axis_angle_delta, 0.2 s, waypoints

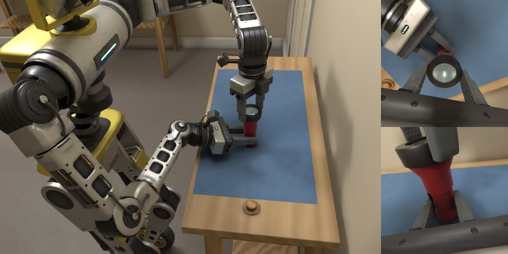R 421 123 30, 87 42 -26, 44 -90 0, 34. L 422 123 120, 0 0 -100, 55 83 0, 58. Base. Camera 519 -628 725, -26 71 -65, 96 27 -8

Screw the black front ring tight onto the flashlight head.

right position: 0.0 0.1 0.0; rotation: 0.13 -0.90 0.41 0.2; gripper: 0.0
left position: 0.0 0.0 -0.1; rotation: 0.00 0.00 -1.00 13.5; gripper: 4.8
base: 0.0 0.0 0.0
